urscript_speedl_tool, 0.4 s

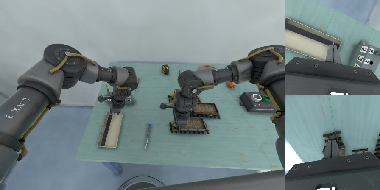R 180 610 313, 1 100 0, 1 0 100, 1. L -181 613 383, -41 91 -4, -10 0 99, 1. Base. Head -6 50. Camera 1483, 0 76 64, 100 0 0

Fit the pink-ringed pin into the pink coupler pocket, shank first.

speedl(in_tool([0.000, 0.000, 0.000, 0.00, 0.00, 0.00]), a=5) # right
rq_move(231) # right
speedl(in_tool([0.000, 0.000, 0.000, 0.00, 0.00, 0.00]), a=5) # left
rq_move(255) # left
set_base([0.000, 0.000, 0.000])
set_head([0.00, 0.00])
